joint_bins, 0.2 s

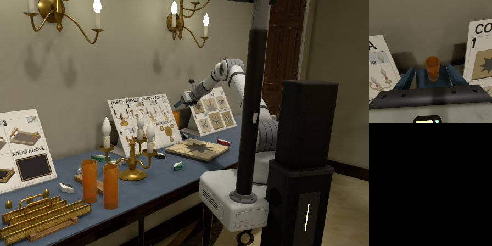R joints 4 53 63 61 26 104, 917 22 976, 75 33 -58, 41 -91 1, 78. Torso joints 449. Base. Camera -933 681 1333, 91 -34 -23, -34 -94 4

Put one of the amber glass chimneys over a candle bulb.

129 136 127 142 125 113 181 128 128 128 128
